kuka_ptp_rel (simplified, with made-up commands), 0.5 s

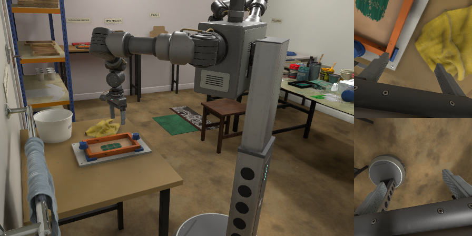R joints -5 118 9 132 -73 22 139, 326 -481 342, 0 0 -100, 0 -100 0, 110. L joints 91 17 -119 87 -62 3 -129, 542 165 93, -1 0 -100, 94 -34 -1, 90. Torso joints 830. Base. Camera -336 1177 643, 44 -82 -37, -87 -49 4

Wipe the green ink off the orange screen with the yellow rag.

R: PTP_REL {A1 0.08, A2 0.01, A3 0.01, A4 0.12, A5 -0.01, A6 0.02, A7 0.11}
L: PTP_REL {A1 -4.44, A2 -11.96, A3 -1.87, A4 -32.80, A5 -1.38, A6 11.91, A7 0.30}
